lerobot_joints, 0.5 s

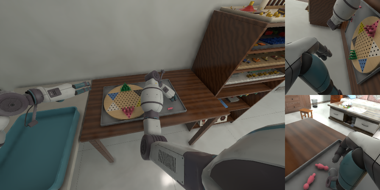R joints 52 -8 29 86 -69 -115 130, 608 -504 39, 9 -44 -89, -98 -19 0, 8, tips 24 38 133, 26 79 136, 9 54 93. L joints 63 51 -42 114 80 -40 -67, 730 113 266, 72 -24 -66, 12 97 -22, 119, tips 21 14 152, 30 -130 154, 6 -130 154. Torso joints 482. Base. Camera 187 -35 685, 62 -30 -72, -44 -90 0
{"right_j1.pos": 51.8, "right_j2.pos": -8.0, "right_j3.pos": 29.2, "right_j4.pos": 85.9, "right_j5.pos": -68.5, "right_j6.pos": -115.1, "right_j7.pos": 130.1, "right_grip.pos": 7, "right_thumb_x.pos": 24.3, "right_thumb_y.pos": 37.7, "right_thumb_z.pos": 133.0, "right_index_x.pos": 26.2, "right_index_y.pos": 78.6, "right_index_z.pos": 135.8, "right_middle_x.pos": 8.7, "right_middle_y.pos": 54.5, "right_middle_z.pos": 92.8, "left_j1.pos": 62.8, "left_j2.pos": 51.5, "left_j3.pos": -42.4, "left_j4.pos": 114.4, "left_j5.pos": 79.8, "left_j6.pos": -39.6, "left_j7.pos": -67.2, "left_grip.pos": 100, "left_thumb_x.pos": 21.4, "left_thumb_y.pos": 13.6, "left_thumb_z.pos": 151.9, "left_index_x.pos": 29.9, "left_index_y.pos": -129.7, "left_index_z.pos": 153.6, "left_middle_x.pos": 5.8, "left_middle_y.pos": -130.2, "left_middle_z.pos": 154.5, "t1.pos": 481.7, "forward.pos": 0.0, "left.pos": 0.0, "turn_left.pos": 0.0}

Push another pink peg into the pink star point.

{"right_j1.pos": 50.2, "right_j2.pos": -3.6, "right_j3.pos": 27.5, "right_j4.pos": 81.8, "right_j5.pos": -61.9, "right_j6.pos": -115.4, "right_j7.pos": 134.1, "right_grip.pos": 7, "right_thumb_x.pos": 24.1, "right_thumb_y.pos": 37.3, "right_thumb_z.pos": 133.0, "right_index_x.pos": 26.2, "right_index_y.pos": 78.4, "right_index_z.pos": 135.7, "right_middle_x.pos": 8.7, "right_middle_y.pos": 54.5, "right_middle_z.pos": 92.9, "left_j1.pos": 62.8, "left_j2.pos": 51.5, "left_j3.pos": -42.4, "left_j4.pos": 114.5, "left_j5.pos": 79.8, "left_j6.pos": -39.6, "left_j7.pos": -67.1, "left_grip.pos": 100, "left_thumb_x.pos": 21.4, "left_thumb_y.pos": 13.5, "left_thumb_z.pos": 151.9, "left_index_x.pos": 29.9, "left_index_y.pos": -129.6, "left_index_z.pos": 153.6, "left_middle_x.pos": 5.8, "left_middle_y.pos": -130.1, "left_middle_z.pos": 154.5, "t1.pos": 481.6, "forward.pos": -0.1, "left.pos": -0.1, "turn_left.pos": 0.0}
